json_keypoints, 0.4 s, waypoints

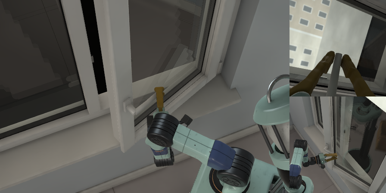R 353 -193 1118, 43 -90 -7, -8 4 -100, 16. Camera 115 483 2498, 18 -42 -89, -92 -39 0
{"arm": {"points": [301.5, -85.5, 1126.9, 355.0, -194.0, 1136.2, 351.9, -192.7, 1100.7]}}

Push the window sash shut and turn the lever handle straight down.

{"arm": {"points": [447.0, -146.4, 1126.6, 478.9, -262.5, 1127.5, 477.7, -261.3, 1107.6]}}
